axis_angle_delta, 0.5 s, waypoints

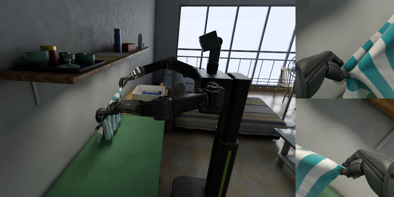R 711 -211 1103, 32 20 -93, 94 8 34, 0, tips 13 34 106, 18 44 106, 4 41 105, -11 38 102, -24 40 92. L 719 193 1007, 33 -17 -93, -94 8 -34, 0, tips 12 -29 105, 18 -41 105, 3 -41 107, -10 -38 103, -23 -40 92. Base. Camera 288 1062 1500, 14 -93 -35, -99 -16 2

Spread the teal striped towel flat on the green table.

right position: 0.0 0.0 0.0; thumb: 0.7 4.6 -3.3; index: -0.4 -2.9 -1.6; middle: 0.0 -1.1 -0.7; ring: 0.0 0.0 0.0; little: 0.0 0.0 0.0
left position: 0.0 0.0 0.0; thumb: 0.8 -4.7 -3.2; index: -0.4 2.6 -1.6; middle: 0.2 1.6 -1.0; ring: 0.0 0.0 0.0; little: 0.0 0.0 0.0
base: 0.0 0.0 0.0
